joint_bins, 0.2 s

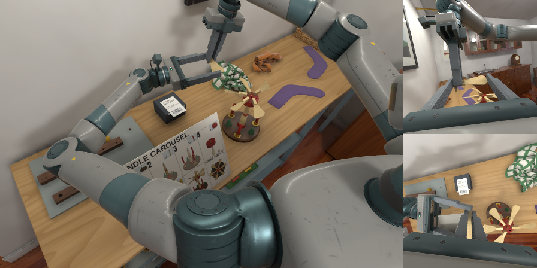R joints 98 2 -84 57 -79 91 47, 702 92 379, -3 20 -98, 18 -96 -20, 11. L joints 55 47 -59 93 -21 41 -89, 666 96 376, 17 -98 9, -98 -17 0, 99. Torso joints 815. Base. Camera -1 299 885, 57 -17 -80, -18 -98 9

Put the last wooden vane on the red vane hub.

128 128 128 128 128 128 128 0 129 128 127 127 128 130 129 240 128 128 128 128
